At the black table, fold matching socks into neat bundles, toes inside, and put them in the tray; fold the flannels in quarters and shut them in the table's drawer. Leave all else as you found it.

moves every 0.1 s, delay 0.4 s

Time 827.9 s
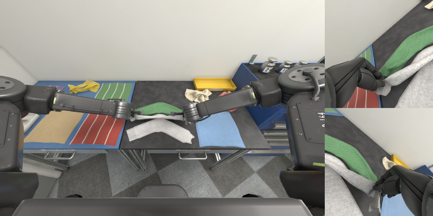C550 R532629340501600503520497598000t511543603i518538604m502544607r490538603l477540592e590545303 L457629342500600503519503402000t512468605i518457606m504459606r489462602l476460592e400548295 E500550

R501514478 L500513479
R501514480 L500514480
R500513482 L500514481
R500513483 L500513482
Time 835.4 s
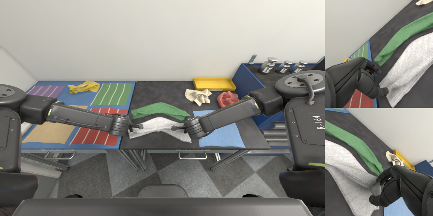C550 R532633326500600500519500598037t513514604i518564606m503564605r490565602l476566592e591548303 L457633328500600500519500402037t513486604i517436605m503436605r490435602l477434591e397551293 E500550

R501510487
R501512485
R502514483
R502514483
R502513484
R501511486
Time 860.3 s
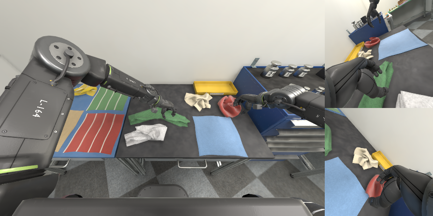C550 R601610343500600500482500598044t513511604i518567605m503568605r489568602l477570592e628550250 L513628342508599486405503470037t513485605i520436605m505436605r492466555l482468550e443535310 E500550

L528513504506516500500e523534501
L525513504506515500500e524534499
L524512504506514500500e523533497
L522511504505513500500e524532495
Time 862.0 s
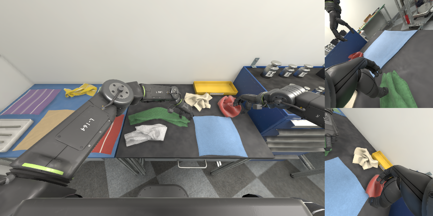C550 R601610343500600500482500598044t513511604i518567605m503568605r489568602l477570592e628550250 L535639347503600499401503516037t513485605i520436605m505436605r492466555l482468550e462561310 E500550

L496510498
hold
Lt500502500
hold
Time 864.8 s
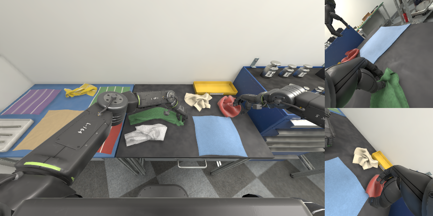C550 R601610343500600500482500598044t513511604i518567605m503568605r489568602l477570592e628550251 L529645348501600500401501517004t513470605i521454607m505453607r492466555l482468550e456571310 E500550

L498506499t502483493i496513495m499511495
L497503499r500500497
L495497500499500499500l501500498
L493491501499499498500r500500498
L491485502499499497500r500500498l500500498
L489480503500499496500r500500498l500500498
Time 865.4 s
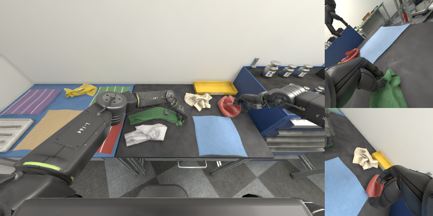C550 R601610343500600500482500598044t513511604i518567605m503568605r489568602l477570592e628550251 L529645348501600500401501517002t513469605i521455606m506454606r492466553l482467548e455571310 E500550

L488478502500499495500r500500498
L486479503499498495500r500500498l500500498
L484480505499498495500r500500498
L482483506499498495500r500499498
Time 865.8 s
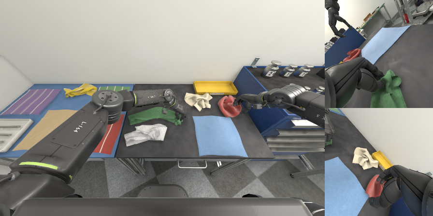C550 R601610343500600500482500598044t513511604i518567605m503568605r489568602l477570592e628550250 L526640348504600499401504515002t513469605i521456606m506454606r492466551l482467546e451569310 E500550

L480484507499498494500l500499499
L476486508499497493500
L473487510499497492500r500499499
L470489511499496492500l500499499
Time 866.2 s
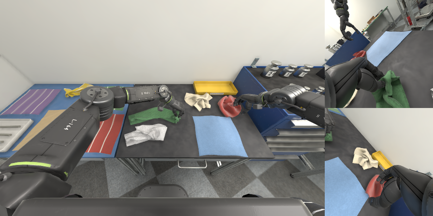C550 R601610343500600500482500598044t513511604i518567605m503568605r489568602l477570592e628550250 L522634350510600499401510513002t513469605i521456606m506454606r492466548l482467544e444566311 E500550

L469491512499496493500
L468494510499496493500r499499499
L469497509499496492500
L470502507499496491500
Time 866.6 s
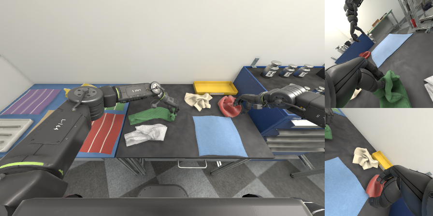C550 R601610343500600500482500598044t513511604i518567605m503568605r489568602l477570592e628550250 L515630353517599499402517510002t512469605i521456606m506454607r492465548l482466543e435567310 E500550

L470507506500496491500r500499500
L472511504500496491500
L473514503500496491500
L475515502500496492500
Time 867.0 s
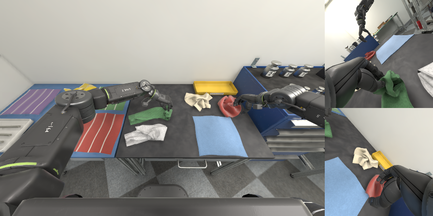C550 R602610343500600500482500598044t513511604i518567605m503568605r489568602l477570592e628550250 L504629357527596499404527505002t512469605i521456606m506454607r491464547l482465543e427569307 E500550

L477515502500496493500
L479514502500496494500
L481514501500497494500
L483514500500498495500
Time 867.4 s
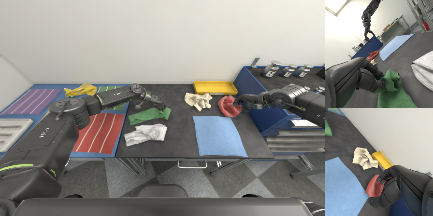C550 R602610343500600500482500598044t513511604i518567605m503568605r489568602l477570592e628550250 L496634359536593500407536500001t512469605i521456606m506454607r492464547l482465543e421575303 E500550

L485513500500498496500
L489510499500498497500
L493506499
hold
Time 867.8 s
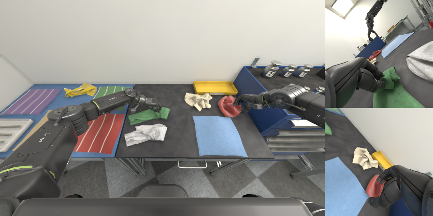C550 R602610343500600500482500598044t513511604i518567605m503568605r489568602l477570592e628550250 L491638359542591501409542497001t512469605i521456606m506454607r492464547l482465543e419580300 E500550

hold
hold
hold
hold
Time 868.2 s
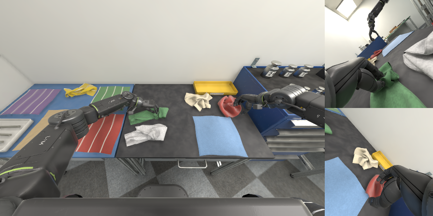C550 R602610343500600500482500598044t513511604i518567605m503568605r489568602l477570592e628550250 L489641359544590502410544496001t512469605i521456606m506454607r492464547l482465543e418583299 E500550

hold
hold
L499501503500500502500
L498502507500500503500
L498502507
L498501505500500502500
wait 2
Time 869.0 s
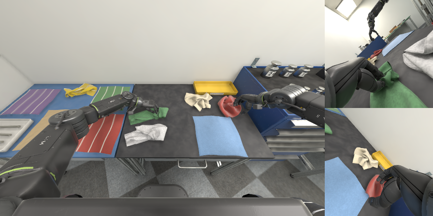C550 R602610343500600500482500598044t513511604i518567605m503568605r489568602l477570592e628550250 L489641360542591501409542496001t512469605i521456606m506454607r492464547l482465543e420583300 E500550

hold
hold
L497499499500500501500t502484494
L496499499500500503500t502491496i498505498m499504496r500500501l500500501
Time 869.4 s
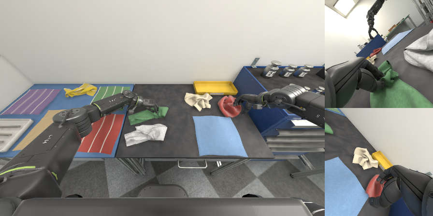C550 R602610343500600500482500598044t513511604i518567605m503568605r489568602l477570592e628550250 L488641362541591501409541496001t512469605i521456606m506454607r492464547l482465543e421582301 E500550

L494498499500500504500t501504499i500492500m499493498r500501502l501502505
L494498498500500505500t501512500i500484500m500486499r500502507l501502504
L494498498500500504500t501514500i500483499m500485499r500501504l501502506
L494498498500500505500i499487499
L493498499500500504500t500505500i499494499m500496500r500500502l500500502
L493498499500500505500i500499500l500500501
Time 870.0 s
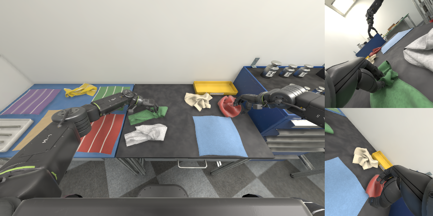C550 R602610343500600500482500598044t513511604i518567605m503568605r489568602l477570592e628550250 L487641362537593501407537496011t513473604i521450606m505448605r492465550l482467546e420581301 E500550

L493499499500500504500
L494498499500500504500m500501500r500500501
L496499499500500503500r500500501
hold
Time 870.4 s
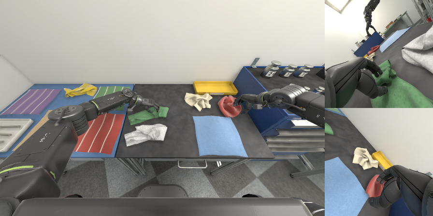C550 R602610343500600500482500598044t513511604i518567605m503568605r489568602l477570592e628550250 L485641361533594501406533496033t513483604i520438605m505438605r492465553l482467549e419579301 E500550

Lr500501501
L499499499
hold
hold
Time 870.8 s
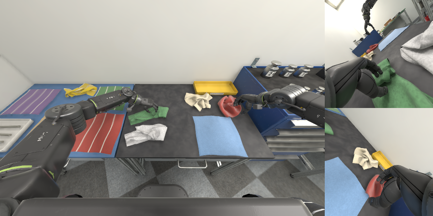C550 R602610343500600500482500598044t513511604i518567605m503568605r489568602l477570592e628550250 L483641362529596501404529496032t513483604i520439605m505438605r492466555l482468550e418577301 E500550

L493497498500500501500
L486495498500500502500
L479493498500500503500
L476491497500500504500
L476488495500500505500
L477485492500500507500
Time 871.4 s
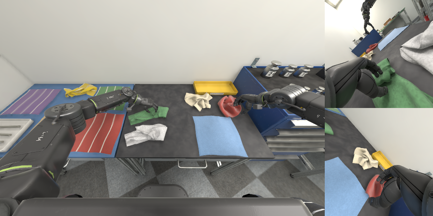C550 R602610343500600500482500598044t513511604i518567605m503568605r489568602l477570592e628550250 L482640361528596501404528496032t513483604i520439605m505438605r492466555l482468550e417576301 E500550

L480482488500500507500
L482480484499501508500
L484478481499501507500
L487477480499500507500
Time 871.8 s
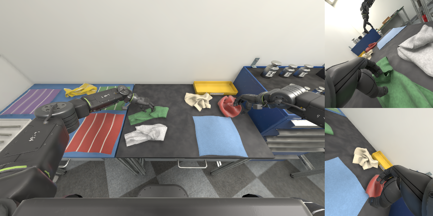C550 R602610343500600500482500598044t513511604i518567605m503568605r489568602l477570592e628550250 L474637360522597501403522496032t513483604i520439605m505438605r492466555l482468550e411572300 E500550

L490478480499500506500
L493481481500500506500
L496487487
L498493492
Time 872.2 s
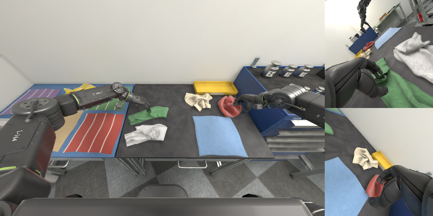C550 R602610343500600500482500598044t513511604i518567605m503568605r489568602l477570592e628550250 L469631355514599501401514496032t513483604i520439605m505438605r492466555l482468550e404564297 E500550

hold
hold
hold
L495504499499497501500
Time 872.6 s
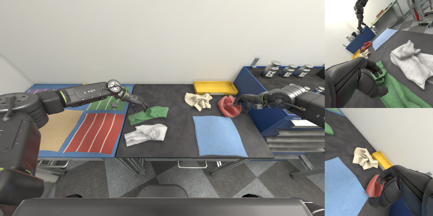C550 R602610343500600500482500598044t513511604i518567605m503568605r489568602l477570592e628550250 L467626351509600501400509496032t513483604i520439605m505438605r492466555l482468550e400559295 E500550

L490510499499493502500
L483517499499488503500
L480521499500485503500
L477523500500484503500
L478523499500484504500
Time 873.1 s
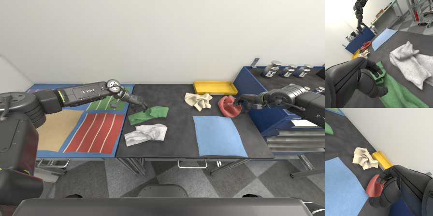C550 R602610343500600500482500598044t513511604i518567605m503568605r489568602l477570592e628550250 L466626350508600500400508494032t513483604i520439605m505438605r492466555l482468550e399559295 E500550

L479522500499485504500
L482519499499488503500
L488512499500492502500
hold
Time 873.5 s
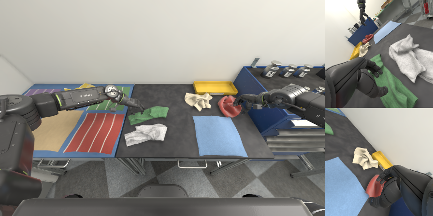C550 R602610343500600500482500598044t513511604i518567605m503568605r489568602l477570592e629550250 L459634351504600501403504476032t513483604i520439605m505438605r492466555l482468550e396560292 E500550

hold
L499500499
hold
hold
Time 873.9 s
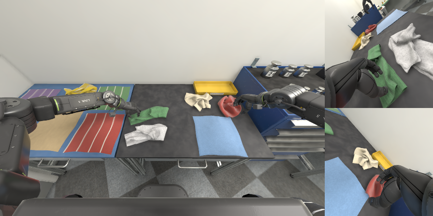C550 R602610343500600500482500598044t513511604i518567605m503568605r489568602l477570592e629550250 L455639351501600500406501466032t513483604i520439605m505438605r492466555l482468550e395560291 E500550

L500503499
L501507499
L501512499
L501515499
L501515499
L501513499
